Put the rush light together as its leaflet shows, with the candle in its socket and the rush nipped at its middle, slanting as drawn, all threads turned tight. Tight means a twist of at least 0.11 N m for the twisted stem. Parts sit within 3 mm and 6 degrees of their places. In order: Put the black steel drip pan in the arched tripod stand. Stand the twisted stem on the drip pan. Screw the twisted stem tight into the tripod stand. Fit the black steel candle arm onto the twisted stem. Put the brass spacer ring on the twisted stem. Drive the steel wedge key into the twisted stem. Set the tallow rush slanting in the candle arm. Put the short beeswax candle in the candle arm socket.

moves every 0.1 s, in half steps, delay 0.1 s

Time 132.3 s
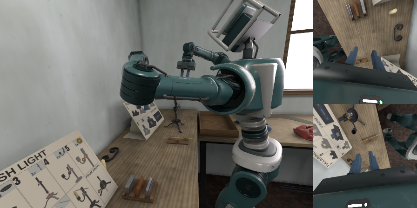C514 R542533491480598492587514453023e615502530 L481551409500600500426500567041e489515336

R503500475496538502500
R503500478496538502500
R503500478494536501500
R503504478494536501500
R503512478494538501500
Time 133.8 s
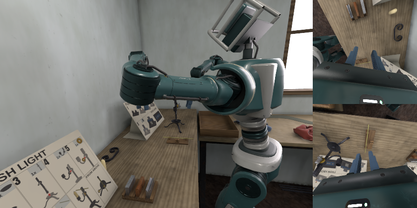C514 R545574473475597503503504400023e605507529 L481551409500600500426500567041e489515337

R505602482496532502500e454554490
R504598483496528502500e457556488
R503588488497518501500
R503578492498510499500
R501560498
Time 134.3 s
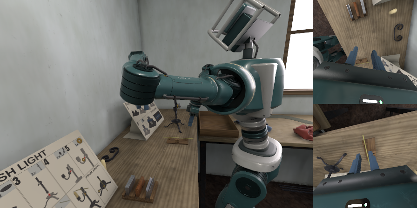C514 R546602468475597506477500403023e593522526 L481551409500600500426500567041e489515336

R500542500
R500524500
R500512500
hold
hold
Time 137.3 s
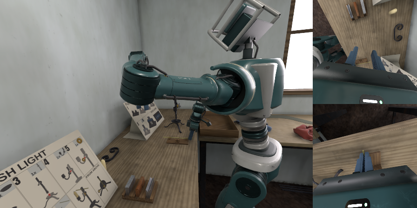C514 R545624469476597507475500403003e590538524 L481551409500600500426500567041e489515336

R500462500 L452538492492486504500
R500442500 L434552491489482505500
R501420503e512442511 L421562487488480506500e493506510
R501404506497502501500e521430512 L414568484487478508500e488506521
R503394509493502500500e539428517 L411568485486476510500
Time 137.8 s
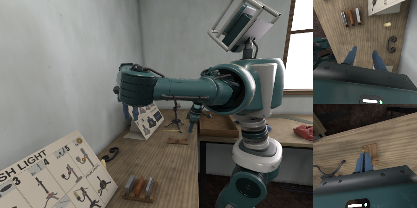C514 R545609469475597506475500403003e592529526 L465564407497600491417502556047e487517339

R504390515489504498500e552432519 L411570485484476509500
R508390520487504498500e566442521 L410568487486476510500
R509390523485504497500e571450520 L411568485486476510500
R509392523485506497500e569454513 L415568486486478510500
R507390525484506499500 L421570487487480508500
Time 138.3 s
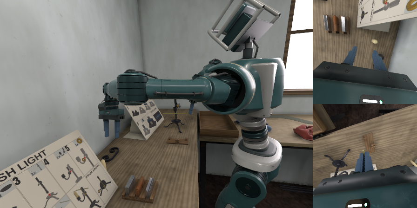C514 R548579473476597496472489405003e607512531 L441582403494597477406502535047e482519349

R507390525484506499500 L439568490491484506500
R507390525485506497500 L458564493495490507500
R509390523485504497500 L478556497497496505500
R510392524482504498500 L493544500499498502500
R511404530481506496500 L499526502
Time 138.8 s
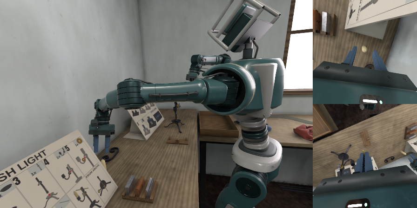C514 R550552479477596485467478408003e622504532 L429598401493595470403500525047e479525361

R515418535478508497500 L502512501
R521444544473510496500e547510506 L500504500
R527470553469510496500e553524507 L500502500
R530488559466510496500
R533494561463512497500
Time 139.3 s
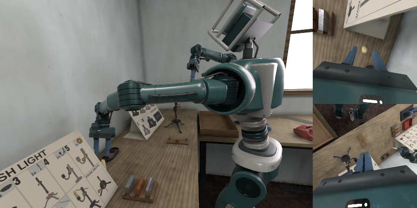C514 R556533491478590462460456420003e635506534 L429602401493595470403500525047e479527362

R536496561463512497500
R540496559463512494500
R545496558463512494500
R549498556463512494500
R551506552462512496500
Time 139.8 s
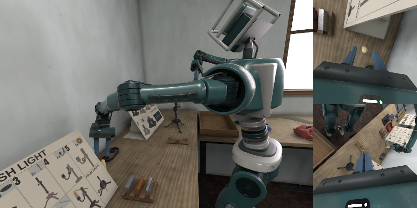C514 R567531507475572436450433445003e649517534 L429602401493595470403500525047e479527362

R552516548463512497500
R554534545465512495500
R555546540463512494500
R553552536465510495500
R548548533469510496500
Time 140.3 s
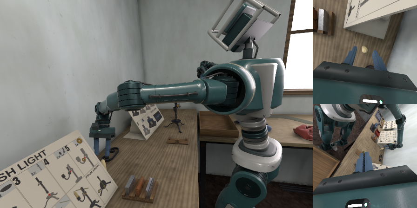C514 R582539519469547418442422477003e663525531 L429602401493595470403500525047e479527362

R535536524478508497500
R523524513487504498500
R508512506
R502504501498500499500
hold
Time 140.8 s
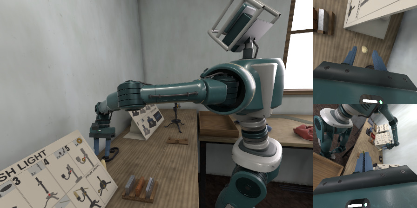C514 R588546524466535413440420491003e668529528 L429602401493595470403500525047e479527362

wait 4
L499500502
hold
hold
hold
L500506500
L500516500
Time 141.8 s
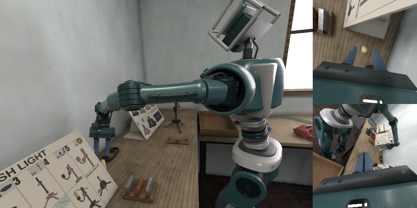C514 R588546524466535413440420491003e668529528 L429602401493595470403500525047e479527362

L497528501
L497536501
L497542501
L498544499
L498538499
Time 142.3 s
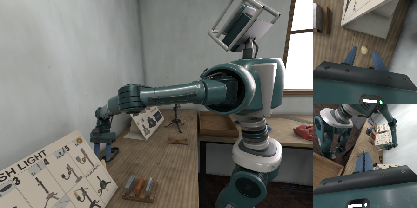C514 R588546524466535413440420491003e668529528 L428610401493595470403500525047e478530364

L500528500
L500518500
L500510500
hold
hold
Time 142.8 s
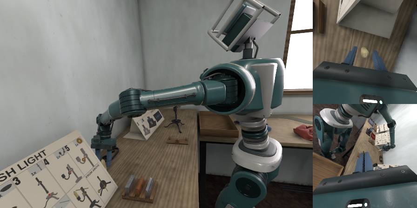C514 R588546524466535413440420491003e668529528 L428617401493595470403500525047e478534366

hold
L500500500500500500460
L500500500500500500460
L500500500500500500460
hold
hold
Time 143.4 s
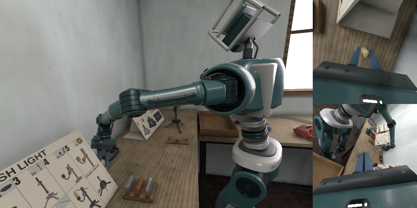C514 R588546524466535413440420491003e668529528 L428617401493595470403500525024e478534366

hold
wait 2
L500492500
L500482500
L500464500
L502444501
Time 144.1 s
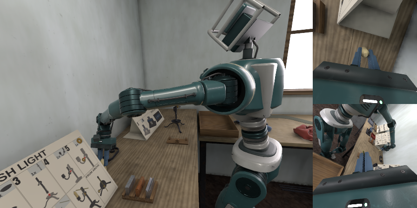C514 R588546524466535413440420491003e668529528 L428615401493595470403500525019e478533366

L504428505500498500500
L511420512500494500500
L526428525500484500500e501462503
Re500494500 L541442540499476497500e501472513
L555458555499470497500e499482523
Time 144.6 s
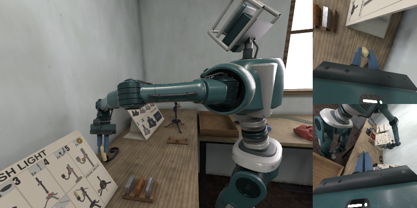C514 R588546524466535413440420491003e668529528 L431597404494595470402500519019e479525363

L563470563501464498500
L566474567500462500500
L566472570499460497500
L567472568499462497500
L567474568501462498500
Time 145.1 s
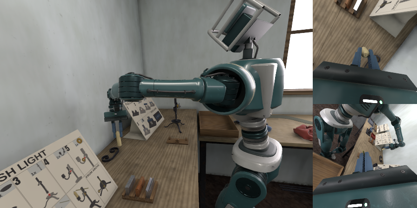C514 R588546524466535413440420491003e668528528 L447588420505595470401501487019e478521371

L566474567501462498500
L565474569501460498500
L565474569501460498500e504484539
L566474570501462498500
L566472570501462498500
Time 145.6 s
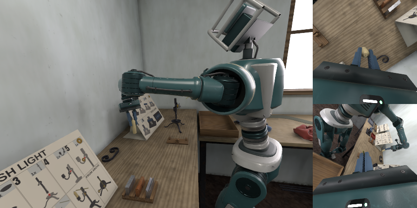C514 R588546524466535413440420491003e668528528 L465581438517595475412503452019e479519381

L565474569501462498500
L566474570501460498500
L566474570501460498500
L566472570501462498500
L565472569501462498500
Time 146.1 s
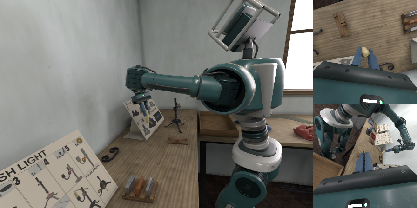C514 R588546524466535413440420491003e668528528 L484573457526595483435504424019e481516392

L565474569501462498500
L563474570501462498500
L563474570501460498500e521480544
L563472570501460498500
L565472571501462498500
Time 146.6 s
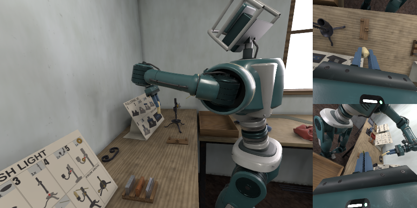C514 R588546524466535413440420491003e668528528 L499567474531595493462505408019e485512404

L565474571501462498500
L563474570501462498500
L562472569501462498500
L560476565501462498500
L553484561501466498500
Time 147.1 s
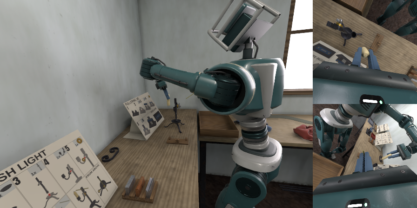C514 R588546524466535413440420491003e668528528 L519559495533594506501506400019e494507416

L542500548501474498500
L528516534500482500500
L512528518
L503530507
L500522500
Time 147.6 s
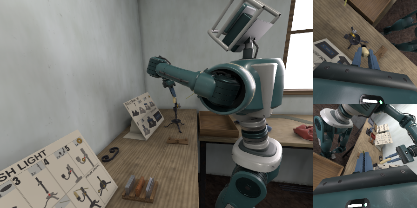C514 R588546524466535413440420491003e668528528 L528560506532594513522506403019e500507424

L500512500
hold
L500502500
hold
hold
hold
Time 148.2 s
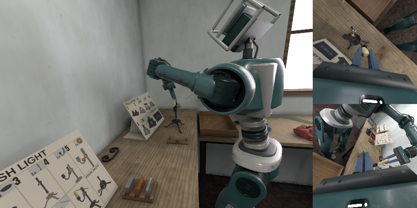C514 R588546524466535413440420491003e668528528 L528563506532594513522506403019e500509424

L503502499
L503504499501500498500
L503508499
L502510501501500498500
L502512501
L502512501
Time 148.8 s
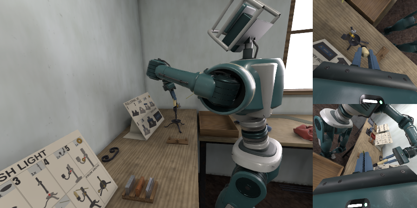C514 R588546524466535413440420491003e668528528 L529565506532594513522506403019e499509424

L500512500
L500512500
L502514501
L502518501
L502520501
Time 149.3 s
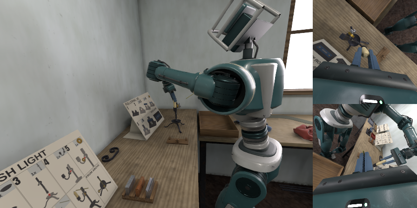C514 R588546524466535413440420491003e668528528 L529568506533594513522506403019e499511425

L499522502
L499522502
L502518501
L502512501
L500508500
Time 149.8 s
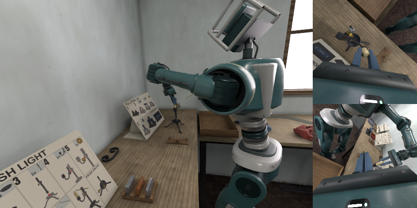C514 R588546524466535413440420491003e668528528 L529574507533594513522506403019e499514425

hold
hold
hold
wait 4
R488500504 L500504500497500501500
R471500507 L499502502
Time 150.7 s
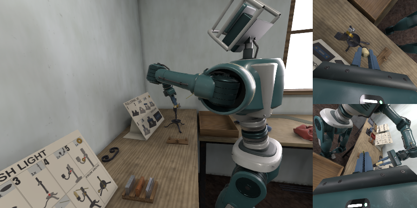C514 R588546524466535413440420491003e668528528 L529574507533593514522507403019e499514425

R449500511 L501500503493500503500
R427500515500502500500 L501496503491500503500
R412500519 L502494504488500504500
R403500521 L501490506488500504500
R403500518503502499500 L501490506489500505500
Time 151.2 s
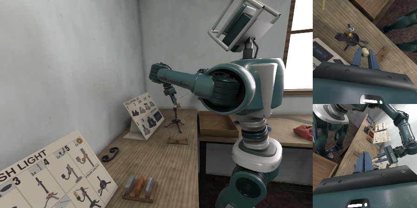C514 R573546527466535413440420491003e654528534 L530574507531595507522500402019e502514429

R410502511503504499500e419492512 L501490506489500505500
R427504496 L501490506489500505500
R445506481 L504490505488500504500
R464510468 L502492504491500503500
R478512458 L502494504491500503500
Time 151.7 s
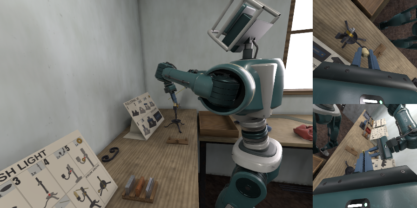C514 R552547528465536414440421492003e635528537 L530571508527596496522490403019e510514435

R488510460 L501494503493500503500
R492508470 L502496501496500502500
R495504482
R497502491
hold
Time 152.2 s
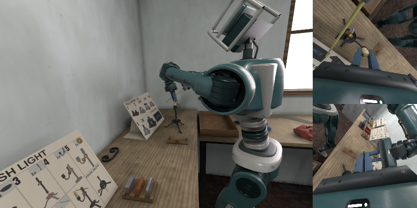C514 R548549519464536414440421492003e636529537 L530570509525596491522485404019e514514439

hold
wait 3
R498502499
R497504501
R496508499497498501500
R496510499497496501500
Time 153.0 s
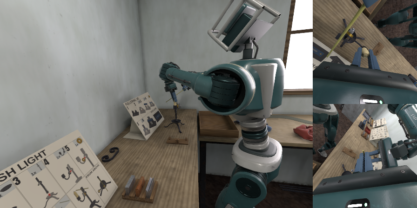C514 R547550519464536414440420492003e636529537 L530570509525596491522485403019e514514439

R496508499
R496504499499498502500
R498502499
hold
hold
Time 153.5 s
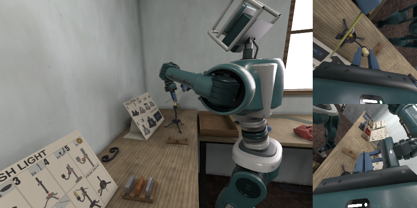C514 R546551519466534412441420492003e634530537 L530570509525596491522485403019e514514439

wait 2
R501502503
R502504504
R502508504
R502512504
R501518503
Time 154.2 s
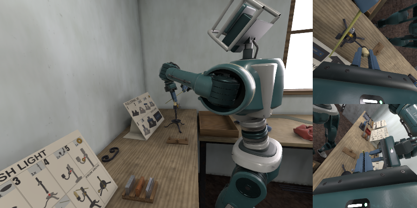C514 R547552519466534412441420492003e634530537 L530570509525596491522485403019e514514439

R500522500
R500522500
R500520500
R498518499
R499514497
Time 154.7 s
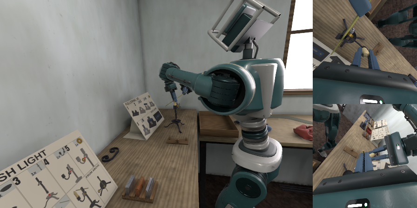C514 R547558520466534412441420492003e633532537 L530570509525596491522485403019e514514439

R499508497
R499504497 L500500500
R499502497
L500502500501500498500
L498504499504500498500
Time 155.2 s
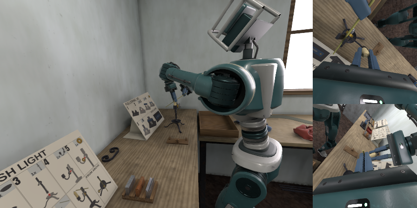C514 R546559519466534412441420492003e633533537 L530570509525596491522485403019e514514439

L499506497507500497500
L498506496509500497500
L498506496509500497500
L499508497509500497500
L499508497509500497500
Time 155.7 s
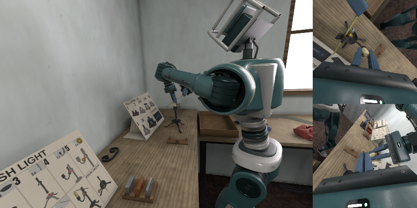C514 R546559519466534412441420492003e633533537 L530571508528596498521492403019e509514434

L499508497509500497500
L499508497509500497500
L499508497509500497500
L499504497509500497500
L499502497
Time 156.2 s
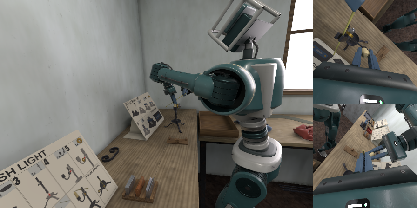C514 R546559519466534412441420492003e633533537 L530573507531595507521501402019e503514429

L498504499503500499500
hold
hold
hold
R499500502500500500519
hold
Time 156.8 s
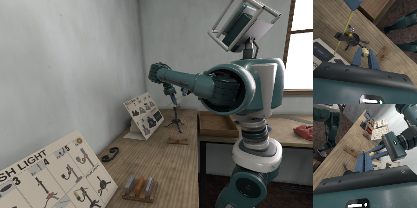C514 R546559519466534412441420492003e633533537 L530573507531594510521503402019e501514427

hold
hold
hold
hold
L500502500500500500525
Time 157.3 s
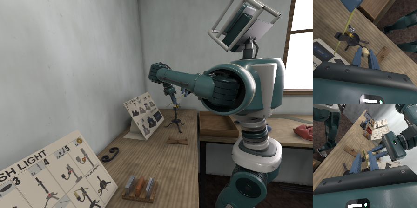C514 R546559519466534412441420492022e633533537 L529573507531595510521503402019e501514427

hold
hold
hold
hold
hold
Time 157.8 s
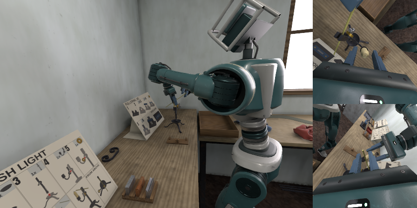C514 R546559519466534412441420492022e633533537 L530574507531594510521503402044e501514427

R501500503 L500496500
R504498508 L500490500
R508492517 L500476500
R514488529 L500462500e505474496
R526482530 L499452497
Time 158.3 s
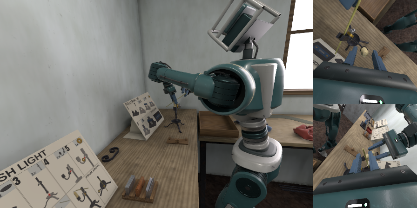C514 R548558522466534412441420492022e633533537 L529570507531594510521503402044e501513427

R542478527 L499446494
R560472522 L491446484
R574468512 L483450469
R579468506498500499500 L475458451
R578468503 L466464436
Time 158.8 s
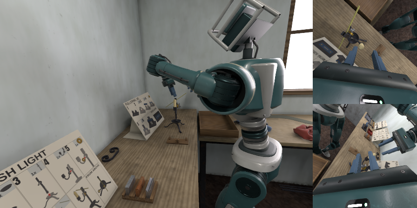C514 R562551527466534412441420492022e643531536 L527556502531595510521503402044e500505423

R564474503 L463468431
R542484502 L463472433
R523492501 L470478448
R509496501 L481484465
L489490480
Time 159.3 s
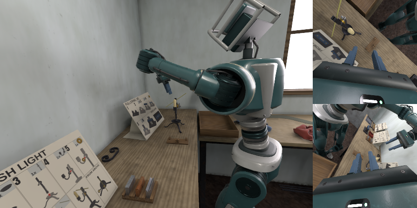C514 R575546528466534412440420492022e655529533 L518549486531595510521503402044e491500407

hold
hold
hold
hold
hold
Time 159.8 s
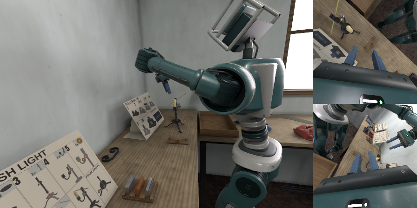C514 R575546528466534412440420492022e655529533 L517548484531595510521503402044e490499404

hold
hold
hold
hold
hold
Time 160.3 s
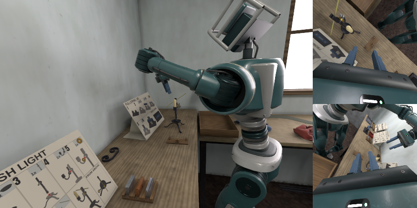C514 R575546528466534412440420492022e655529533 L517548484531595510521503402044e490499404

done
